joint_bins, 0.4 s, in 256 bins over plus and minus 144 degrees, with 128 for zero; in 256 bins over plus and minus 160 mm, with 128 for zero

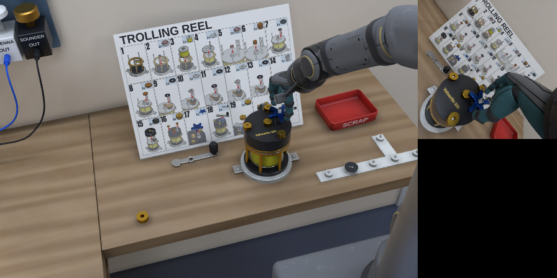R joints 22 12 28 121 -10 12 3, 498 59 981, 0 0 -100, 98 17 0, 28, tips 13 10 105, 13 65 106, 5 37 62. Torso joints 578. Base. Camera -220 350 1658, 70 -13 -70, -23 -97 -6

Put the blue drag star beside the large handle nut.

129 127 129 129 129 128 127 62 128 131 128 128 126 128 128 128 128 128 128 128 128
